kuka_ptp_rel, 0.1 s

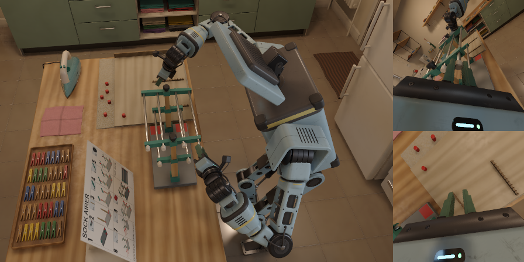R joints 128 69 -103 116 -112 78 75, 523 -389 165, 40 -18 -90, -43 -90 0, 21. L joints 38 39 -1 133 -74 62 -90, 390 136 269, 18 -98 -11, -58 -2 -82, 17. Torso joints 418. Base. Camera 532 995 1384, -9 -65 -76, -99 12 2

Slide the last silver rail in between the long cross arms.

L: PTP_REL {A1 0.38, A2 -0.12, A3 -0.60, A4 0.29, A5 -0.61, A6 -0.33, A7 0.59}
L: GRIP(0.0)
